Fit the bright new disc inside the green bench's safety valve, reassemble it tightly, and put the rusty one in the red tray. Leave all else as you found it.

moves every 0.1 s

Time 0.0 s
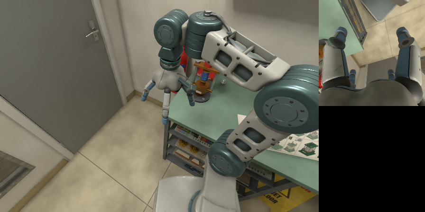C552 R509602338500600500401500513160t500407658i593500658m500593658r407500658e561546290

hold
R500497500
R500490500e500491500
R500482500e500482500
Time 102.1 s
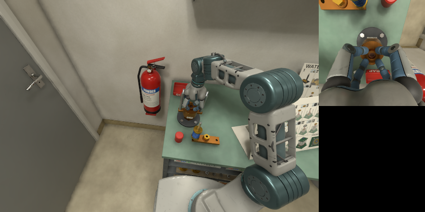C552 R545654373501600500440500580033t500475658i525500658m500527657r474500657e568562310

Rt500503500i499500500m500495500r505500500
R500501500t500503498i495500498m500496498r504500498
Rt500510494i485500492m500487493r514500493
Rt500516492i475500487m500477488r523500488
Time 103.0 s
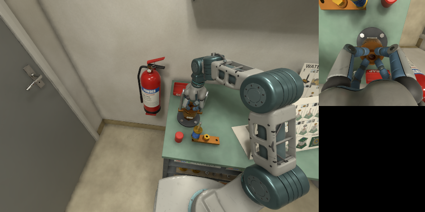C552 R545653373500600500440500580027t500477657i523500657m500524657r477500657e568561310

R500475500t500514493i477500488m500479489r522500488
R500469500t500516492i475500486m500476488r524500487
R500464500t500517491i474500485m500475486r525500486
R500463500t500517492m500475487
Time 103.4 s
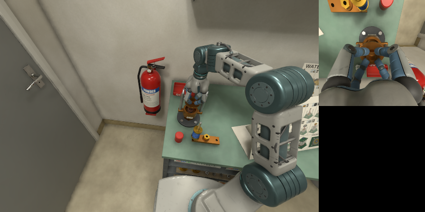C552 R546639373500600500440500580027t500478656i523500657m500524657r477500657e569558307

R500463500
R499462500
R499459499
R499462495
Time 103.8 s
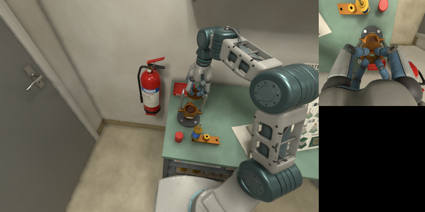C552 R545622372500600500440500580027t500478657i523500657m500524657r477500657e570555305

R499472489
R500488482
R501506476
R506521472
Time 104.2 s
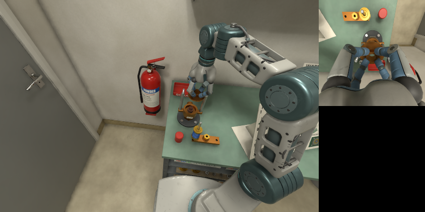C552 R546620364501600500440500580027t500478657i523500657m500524657r477500657e571552298

R513532469
R521536470
R528536474
R534536480
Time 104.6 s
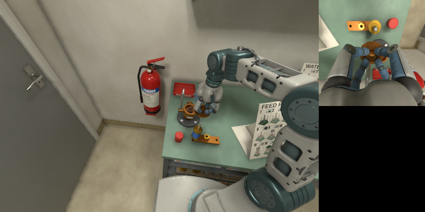C552 R555636352501600500440500580027t500478657i523500657m500524657r477500657e577550288

R537537486
R537538493
R535539501e509511508
R533540506e509516516
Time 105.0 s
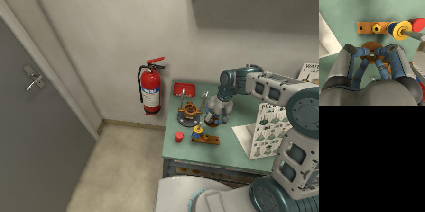C552 R571653351500600500440500580027t500478657i523500657m500524657r477500657e581552287

R531541510
R527539512
R522534512
R515525510
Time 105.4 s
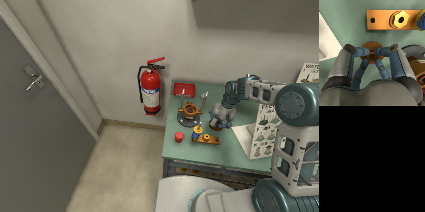C552 R582670355500600499440500580027t500478657i523500657m500524657r477500657e584560297

R509518507
R504513504
R501509501
R500506500
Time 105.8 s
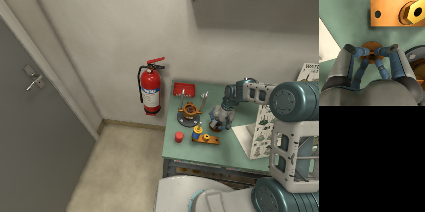C552 R584676356500600500440500580027t500478657i523500657m500524657r477500657e585563302

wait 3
Rt500508496i486500494m500487494r513500494
Rt500499500i501500500m500499500r501500500
Rt500498500i502500500m500502500r498500500
Rt500496500i504500500m500504500r496500500
Rt500496500i504500500m500504500r496500500
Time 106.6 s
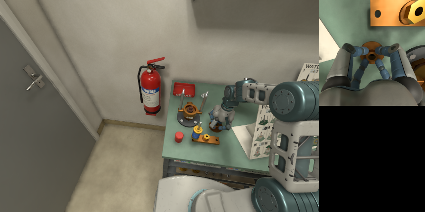C552 R584676357500600500440500580034t500474657i526500657m500527657r474500657e585563302

Rr497500500
R500499500t500498500i503500500r498500500
R500494500t500498500m500501500r498500500
R499488499i502500500m500501500
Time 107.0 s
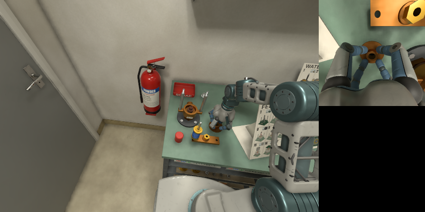C552 R584674357500600500440500580039t500471657i529500657m500529657r471500657e585563302

R494481496m500501500
R489475491t500503500i497500500m500497500r503500500
R481467487t500502499i495500498m500495498r505500498
R475461485t500503500i497500500m500497500r503500500
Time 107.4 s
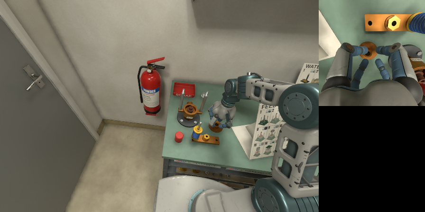C552 R577662352500600500440500580035t500473656i527500657m500526656r473500656e583557294

R470457487t500502499i495500498m500495498r505500498
R468456489t500501501i500500501m500500501r500500501
R466456495t500502499i495500498m500496498r505500498
R466456501t500498501i502500501m500503501r498500501
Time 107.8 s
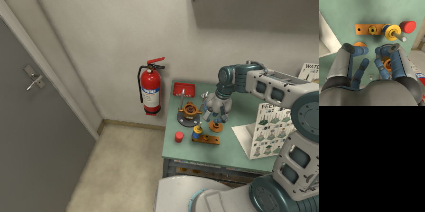C552 R564643349501600501440500580030t500475656i524500656m500524656r476500656e580551284

R465458508t500503499i495500498m500495498r505500498
R465460515t500498501i503500501m500503501r497500501
R468463523t500503499i495500499m500496499r504500499e488505521
R471469530t500499501i503500502m500503502r496500502
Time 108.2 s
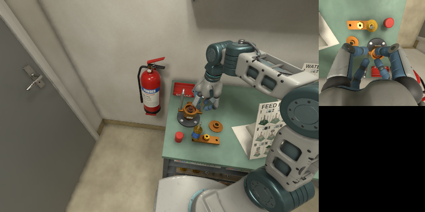C552 R550626356501600500440500580029t500475656i523500656m500523656r477500656e576550288

R479482536
R488495540
R496507535
R501516526i501500500m500501500
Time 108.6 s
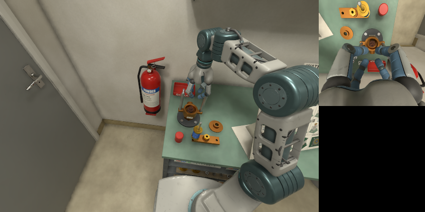C552 R545625370500600499440501580033t500474657i526500658m500526657r474500657e570554302

R501524514
R500530505
R500534500
R501535499
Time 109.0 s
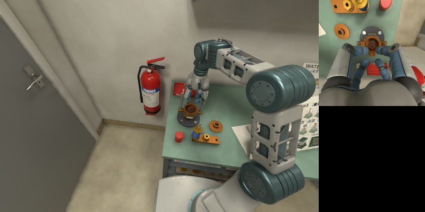C552 R545639373501600500440501580033t500474657i526500658m500526657r473500657e569557307

R500535500e499509505
R500534500t500505500i495500500m500496500r505500500e499511506
R500528500
R500521500t500505500i495500500m500496500r505500500
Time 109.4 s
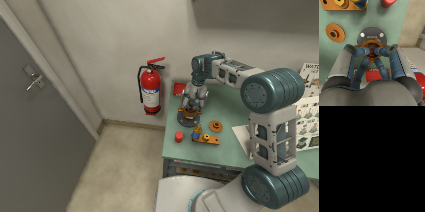C552 R545652373501600500440500580026t500478657i522500658m500523657r477500658e568561309

R500515500t500505500i495500500m500495500r505500500
R500511500t500505500i495500500r505500500
R501506499t500505500i495500500m500495500r505500500
R500502500t500505500i495500500m500495500r505500500
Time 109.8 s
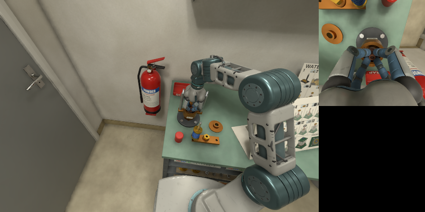C552 R545656373500600500440500580017t500483658i518500658m500519658r482500658e568562311

Rt500502499i497500499m500497499r503500499
Rt500506496i490500494m500491495r510500494
Rt500510494i483500491m500484491r517500491
Rt500512494i482500490m500482490r518500490
R500499500t500511494m500483491
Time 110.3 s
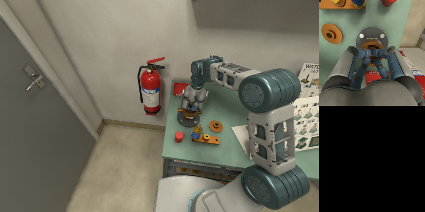C552 R545656373500600500440500580014t500484657i516500657m500517657r483500657e568562311

R500494500
R500488500
R500481500
R500474500
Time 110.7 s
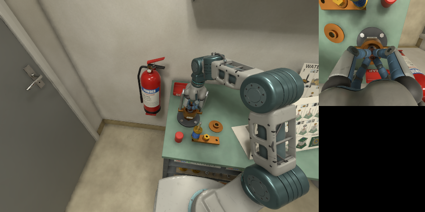C552 R545651373500600500440500580014t500485657i516500657m500517657r483500657e568561309

R500469500
R500466500
R500466500
R500467500
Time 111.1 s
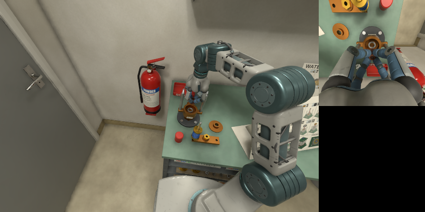C552 R545637373500600500440500580014t500485657i516500657m500517657r483500657e569557306

R500470500
R500475501
R501487508
R503497519
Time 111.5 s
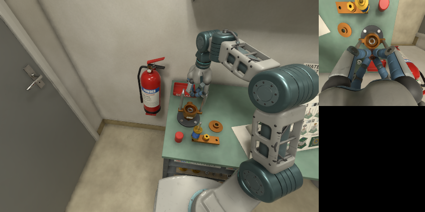C552 R546627374500600500440500580014t500485657i516500657m500517657r483500657e569556307

R504506532e495515526
R506511541501500500500e494521534
R505519545
R504525545502500500500
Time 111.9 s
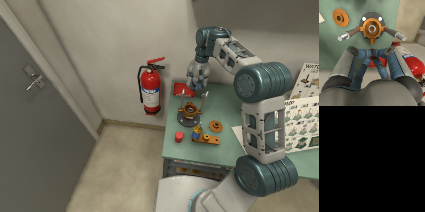C552 R548632390500600500440500580014t500485657i516500657m500517657r483500657e566564321

R502531543
R501533541502500500500
R500534541503500499500
R500534541t500510495m500483490
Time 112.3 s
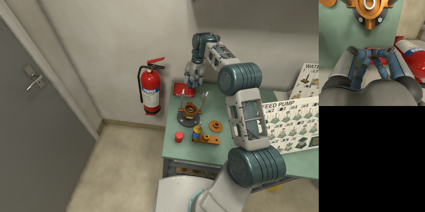C552 R548646408500600502440499580014t500485657i516500657m500517657r483500657e562575336

R501533541
R502531540502501500500
R501525533
R500518524502500500500
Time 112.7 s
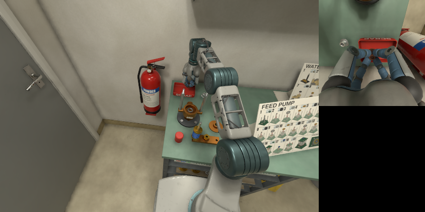C552 R549658424501600503441498580014t500485657i516500657m500517657r483500657e557590350

R500510513
R501503505
R501499501
hold
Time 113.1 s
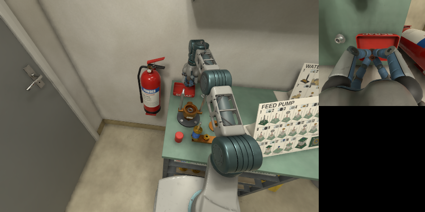C552 R549661428500600504440497580014t500485657i516500657m500517657r483500657e555593353

hold
hold
R500510500
R500521500
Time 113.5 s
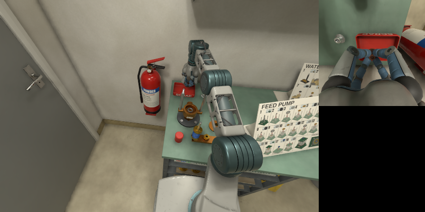C552 R549661428501600505440497580014t500485657i516500657m500517657r483500657e555594353

R500524500e502510501
R500521500501500500500e503510500
R500516499
R500512500
